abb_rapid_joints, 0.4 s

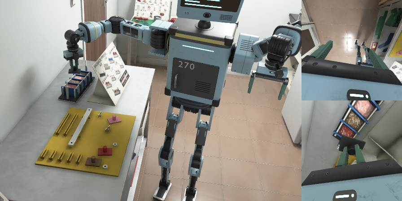R joints 98 114 -96 84 -90 85 94, 144 -748 217, -2 -1 -100, -84 55 1, 20. L joints -26 144 38 74 134 -93 19, 479 354 506, 0 0 -100, 0 -100 0, 110. Torso joints 517. Base. Camera 1676 225 1130, -81 -24 -54, -33 94 7
T_ROB_R: MoveAbsJ [97.5,113.8,-95.8,84.1,-90.2,85.0,93.7], vmax, fine, tool0;
T_ROB_R: g_MoveTo 20.5;
T_ROB_L: MoveAbsJ [-26.5,144.4,37.9,73.8,133.5,-92.8,18.5], vmax, fine, tool0;
T_ROB_L: g_MoveTo 110.0;
Set_torso [516.8];
Set_base [0.0,0.0,0.0];

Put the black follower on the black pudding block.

T_ROB_R: MoveAbsJ [98.2,121.4,-103.3,80.0,-89.0,78.2,91.4], vmax, fine, tool0;
T_ROB_R: g_MoveTo 0.0;
T_ROB_L: MoveAbsJ [-26.8,144.5,37.8,73.6,133.5,-92.7,18.5], vmax, fine, tool0;
Set_torso [517.6];
Set_base [0.1,0.0,0.0];
